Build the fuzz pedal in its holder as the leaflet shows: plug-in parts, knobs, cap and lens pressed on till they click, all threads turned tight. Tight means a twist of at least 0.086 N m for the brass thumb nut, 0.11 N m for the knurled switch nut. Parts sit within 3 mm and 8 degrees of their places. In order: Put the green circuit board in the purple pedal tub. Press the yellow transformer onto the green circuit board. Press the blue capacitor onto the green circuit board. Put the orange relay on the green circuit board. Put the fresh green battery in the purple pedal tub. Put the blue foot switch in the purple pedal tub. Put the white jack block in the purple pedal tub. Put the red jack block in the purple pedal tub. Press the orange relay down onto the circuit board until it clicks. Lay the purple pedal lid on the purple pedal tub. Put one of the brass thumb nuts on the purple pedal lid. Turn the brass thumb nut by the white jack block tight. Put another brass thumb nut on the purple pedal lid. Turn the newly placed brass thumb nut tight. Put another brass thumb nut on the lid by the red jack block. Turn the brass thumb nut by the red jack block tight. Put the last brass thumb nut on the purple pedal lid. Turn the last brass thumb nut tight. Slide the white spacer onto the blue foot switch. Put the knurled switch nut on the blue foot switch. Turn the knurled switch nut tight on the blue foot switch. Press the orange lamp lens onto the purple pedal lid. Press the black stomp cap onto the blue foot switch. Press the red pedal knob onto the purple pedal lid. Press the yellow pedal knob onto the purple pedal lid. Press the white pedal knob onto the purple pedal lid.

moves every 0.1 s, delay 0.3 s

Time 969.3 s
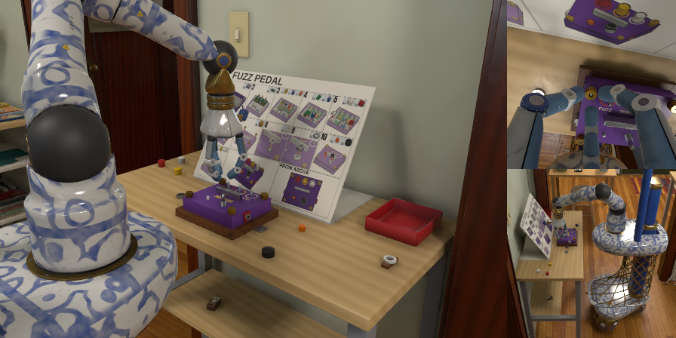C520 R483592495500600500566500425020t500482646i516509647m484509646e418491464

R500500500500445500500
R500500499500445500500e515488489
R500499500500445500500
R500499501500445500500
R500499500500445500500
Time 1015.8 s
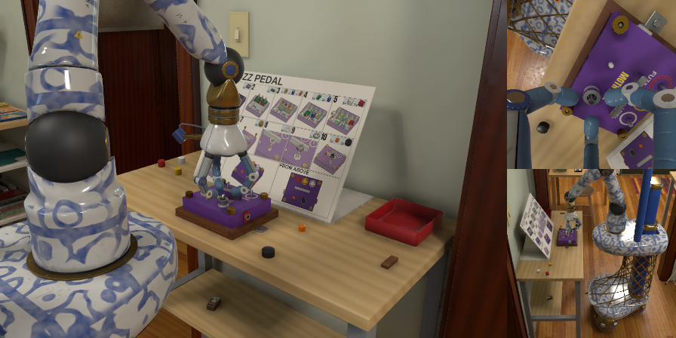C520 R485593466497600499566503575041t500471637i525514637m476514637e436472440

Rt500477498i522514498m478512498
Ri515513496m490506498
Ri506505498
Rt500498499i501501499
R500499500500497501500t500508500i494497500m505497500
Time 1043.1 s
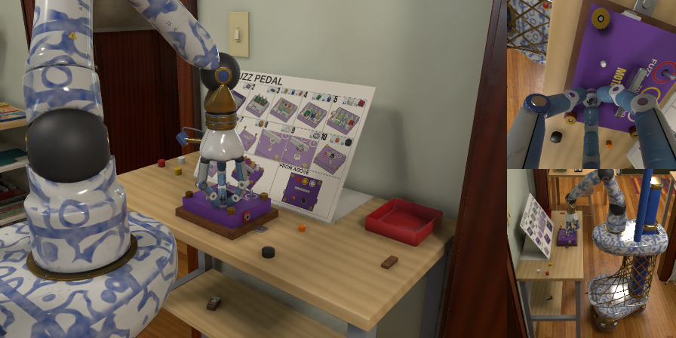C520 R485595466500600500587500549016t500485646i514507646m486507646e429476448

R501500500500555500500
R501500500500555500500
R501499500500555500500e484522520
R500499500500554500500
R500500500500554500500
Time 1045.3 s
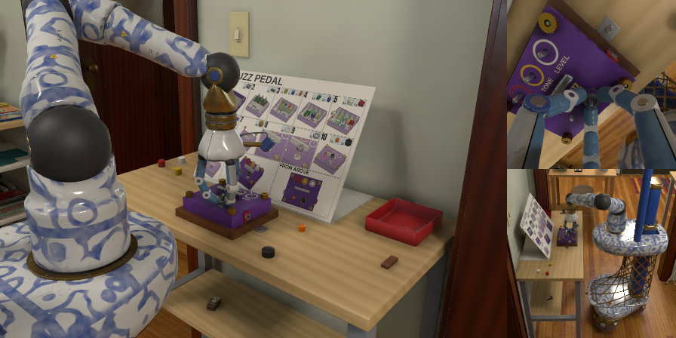C520 R485595466500600500446500416016t500484646i514508646m486507646e409504472

Rt501509496i489494494m510495495
Rt500503499i496498499m503498499
R500498499t500499500i501500500m499500500
Rt500499500i501501500m499501500
R500499500t500499499i501501499m499501499
Rt500498500i502502500m498501500
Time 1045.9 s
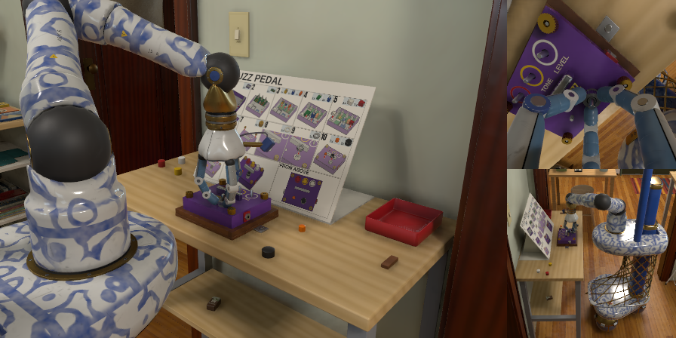C520 R485595466501600500446500416018t500483646i515508646m485508646e409504472

Rt500498500m498501500
hold
Rt500498500i501501500m499502500
R500499500i502501500m499502500
R500498500
R500494500t500499500
R500491500500496500500
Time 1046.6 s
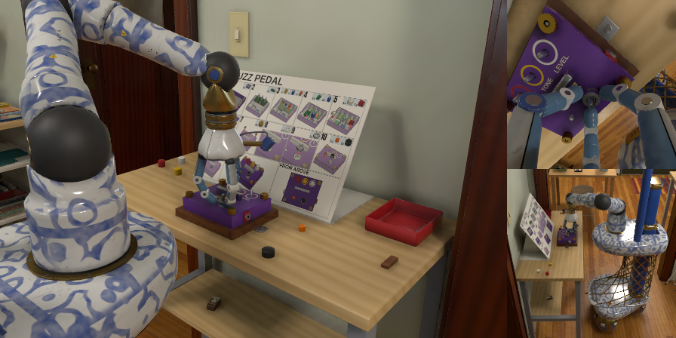C520 R485595466501600500446500416025t500479646i517510646m482510646e409504472

R500493500500476500500
R500497500500454501500e506482489
R500499499499445500500
R500500500500443500500
R500500500500443500500
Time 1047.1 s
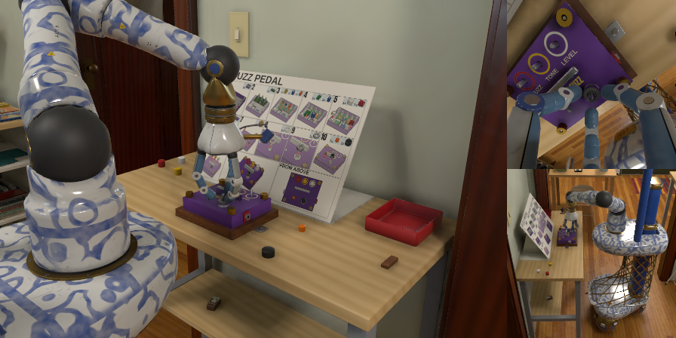C520 R485592466500600500478500402027t500478646i519511646m482511646e410499468

R501500500500443500500e513476482
R500499500500443500500
R500499500500443500500
R500500500500443500500e517479478
R500500500500443500500
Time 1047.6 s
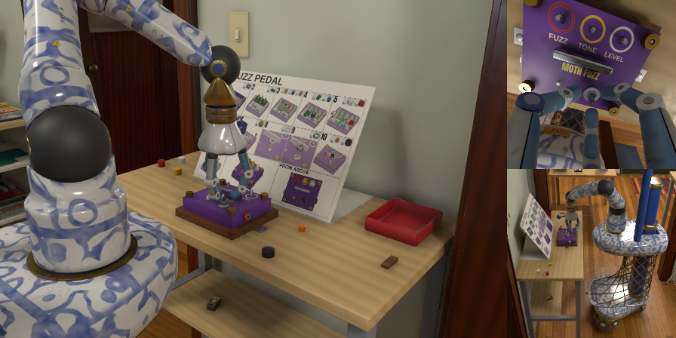C520 R485592466500600500575500434028t500478646i519511646m482511646e417486458

R500499500500443500500e518482478
R501499499500443500500
R500500500500443500500
R500500500500443500500e518489482
R500499500500443500500
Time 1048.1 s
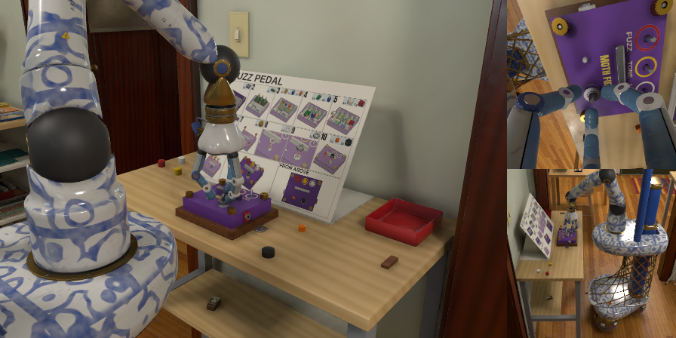C520 R485592466500600500593500536028t500478646i519511646m482511646e427475446

R500499500500443500500
R500500500500443500500
R500500500500443500500e511496490
R500500501500444500500
R500500500500444500500
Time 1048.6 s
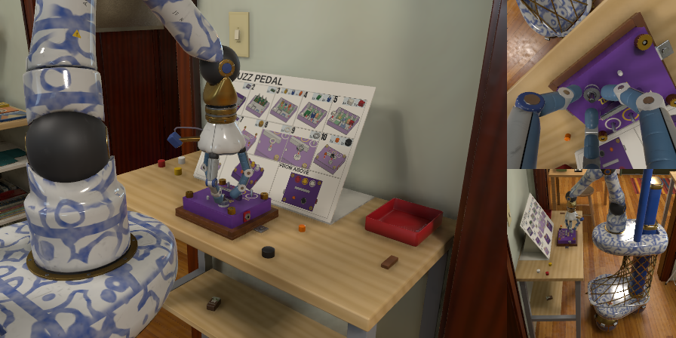C520 R485592466500600500512500599028t500478646i519511646m482511646e437470436

R500499500500443500500
R500500500500447500500
R500506500500467500500
R500510500500488500500
R500507500
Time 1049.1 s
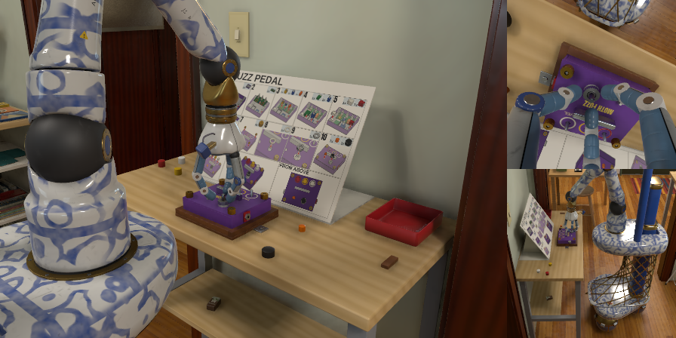C520 R485592466500600501426500567028t500478646i519511646m482511646e441469432

hold
hold
hold
hold
hold
R500501500
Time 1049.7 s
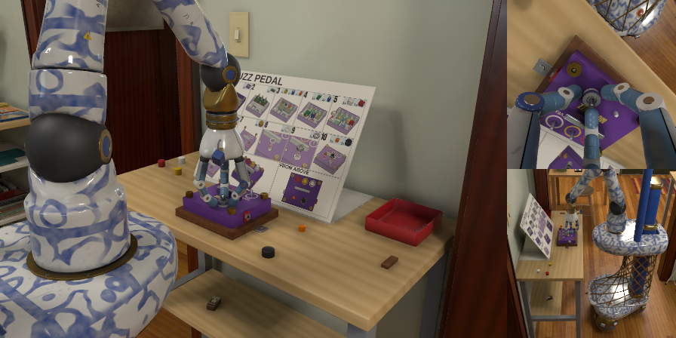C520 R485595466500600500414500551028t500478646i519511646m482511646e443469434

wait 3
Rt500504500i497498500m503498500
hold
Rt500504500i497498500m503498500
Rt500504500i497498500m503498500
Ri497498500m503498500
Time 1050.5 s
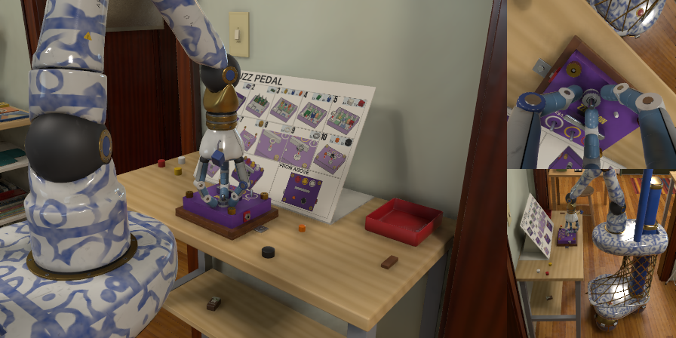C520 R485595466500600500414500551024t500480646i518510646m483510646e443469434

Rt500502499i497499499m503498499
Rt500508496i489494494m511493494
Rt500514492i482490489m518489488
Rt500513493i484491490m516491490
hold
R500499500500513500500e495501504
R500499500500535500500i485491491
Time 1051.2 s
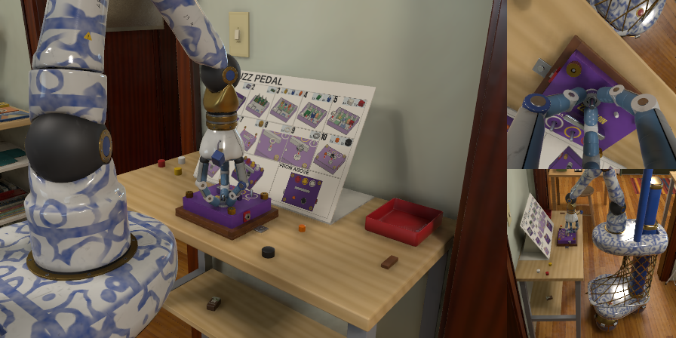C520 R485595466500600500414500551015t500485645i514508645m486507645e443469434

R499499500500550500500t500513494i484490490m517492490
R500499500500556500500t500515492i481489488m519490488
R500499500500556500500t500517491i479488486m521489486e487505512
R499499500500556500500t500518490i477488485m522488485
R499500500500556500500
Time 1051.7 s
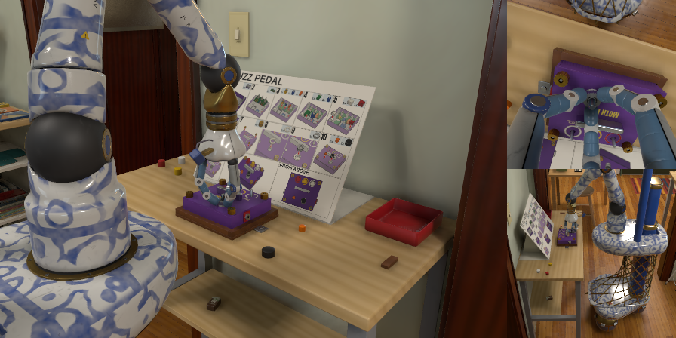C520 R485595466500600500464500593015t500485646i514507645m487508645e440470437

R500499500500556500500e485508515
R500499500500556500500
R500499500500556500500
R500499500500556500500e481513519
R500499501500556500500
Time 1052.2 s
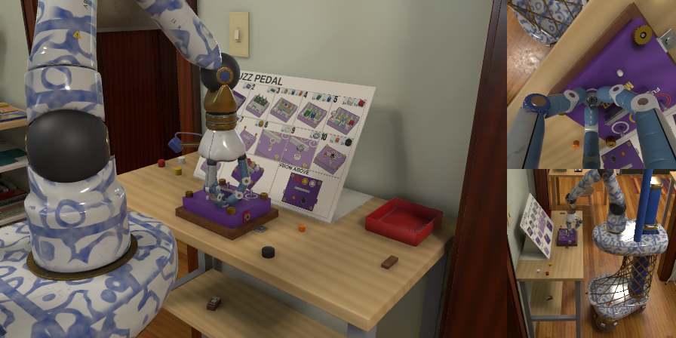C520 R485595466500600500564500577015t500485645i514508645m487507645e432474445

R500499501500556500500
R501499501500556500500e481519521
R501499500500556500500i476491485m519485486
R501500500500556500500i476495486m518482486
R501502499500544500500t500515492i477500489m514481488e487518517
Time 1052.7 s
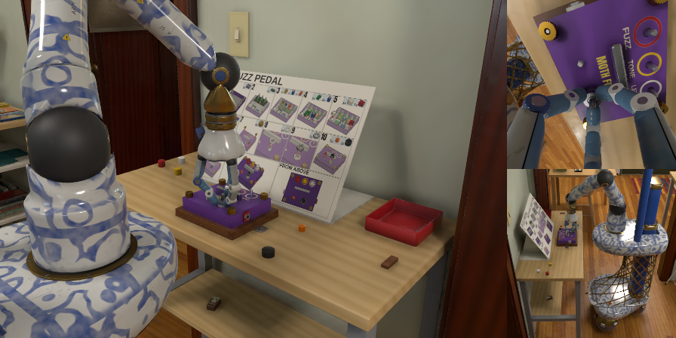C520 R485595466500600500598500483014t500485645i515503645m490511645e421482456

R500503499500521500500t500510494i479497488m516483487
hold
hold
R500503499499500500500
hold
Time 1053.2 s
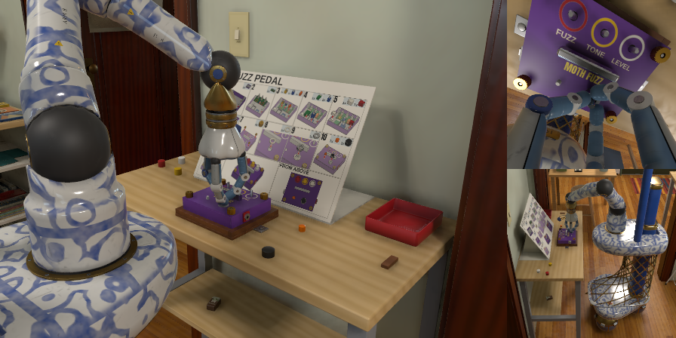C520 R485594466500600500571500429010t500490643i514499644m492512644e416489462

hold
Rt500509495i482494489m516487488
Rt500501499i492499496m506492495
R500502499t500492503i503506501m495499501
Rt500488504i507508503m491502502
Rt500487505i508510504m489502503
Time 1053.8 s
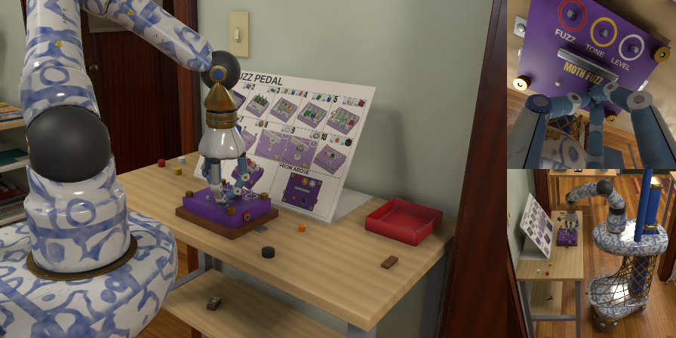C520 R485594466500600500570500429010t500490643i514499643m492512644e416489462

Rt500486505i504511503m490499502
Rt500487505i500506501m495498501
R500500499t500498500m499498500
R500499499t500503499i499500500
R500499500
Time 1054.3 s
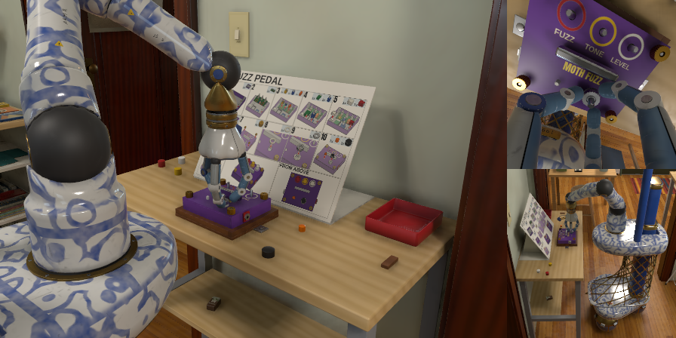C520 R485595466500600500570500429030t500476647i520510647m481512646e416489462

hold
Rt500501500
hold
R500495500
R501488500
R510481498
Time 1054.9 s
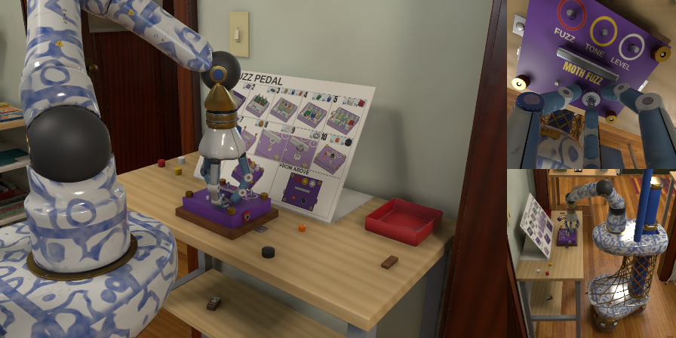C520 R485595466500600500571500429029t500477647i519511647m481511646e416489462

R524477495500499500500
R539480493500498500500
R551488490500497500500e543501511
R557499489500497500500e552507515
R558510489500497499500e556513514
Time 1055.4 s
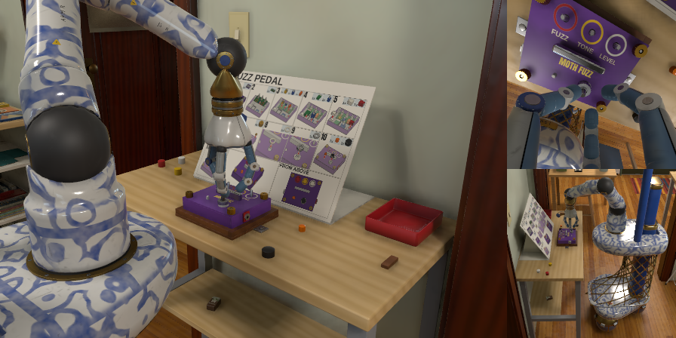C520 R492586465500600500571500430028t500478647i519511647m481511646e422486460

R551519490e551517512
R538526493500498499500e541518511
R523526496e529516508
R511523498e516512506
R504515499
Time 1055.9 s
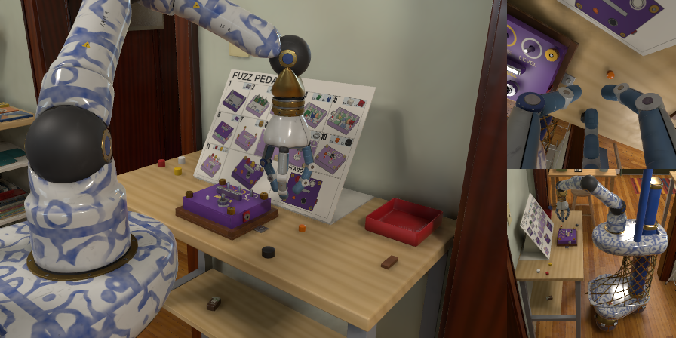C520 R521590459499600500575500433028t500478647i519511647m481511646e450494468

R500507500
hold
R500500500
hold
R500503500t500502499i498498499m501499499
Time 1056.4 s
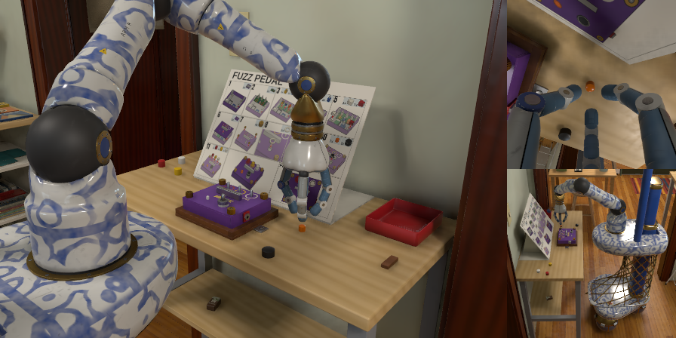C520 R525599459500600500575500434028t500478647i519511647m481511646e454497470

R499509500t500507497i492495496m507496497
R499513500t500502499i498499499m501499499
R499513500t500505498i493496497m507496497
R499511500t500509496i489493494m511494494
R500509500t500511495i487492492m513493493
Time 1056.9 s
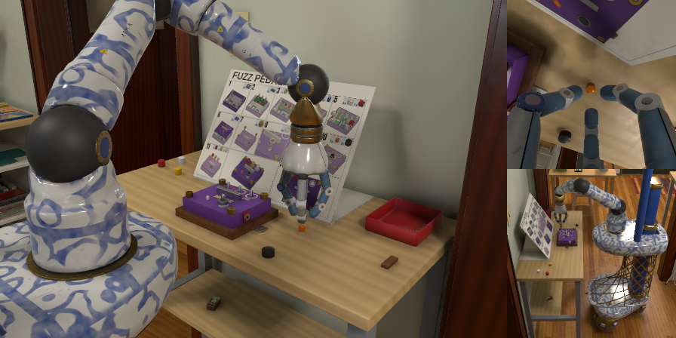C520 R525601459500600500575500434023t500480646i516509646m483510645e455498470

R500505500t500494503i507504504m494504504
Ri511507507m490507507
R500503501t500488506i512508507m488508508
Rt500495502i505503502m496503502
Rt500499500i501501500m500500499
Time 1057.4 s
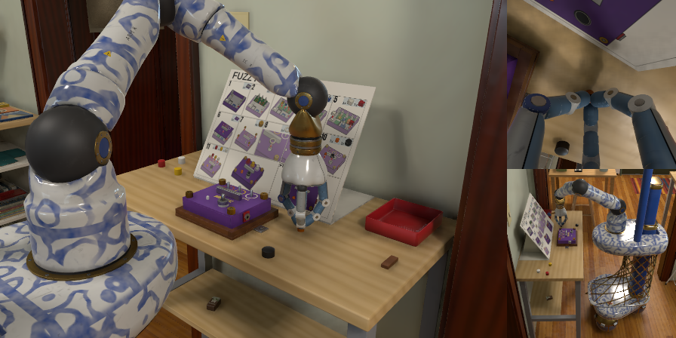C520 R525606459500600500575500434010t500486644i510505643m489506643e457500471

Rt500507499i494497499m506496499
Rt500506500i495497500m505497500
Rt500505500i495497500
Rt500505500i495497500m505497500
Rt500506500i495497500m505497500
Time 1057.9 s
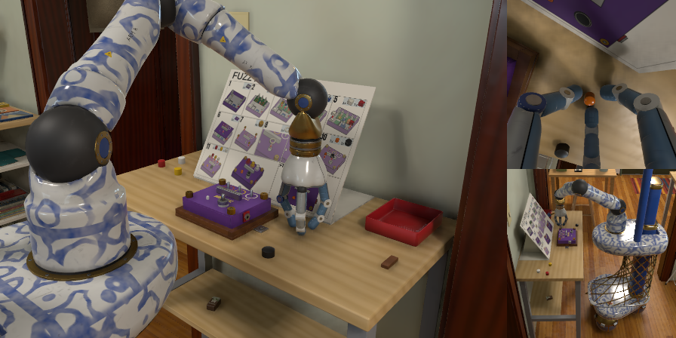C520 R525606459500600500575500434020t500482647i515509647m485509647e457500471

Rt500501500i495497500m501499500
Rt500503498i497498498m504498498
Rt500506496i493496495m508495495
Rt500507497i493496495m509494495
Rt500505498i494497497m507495496
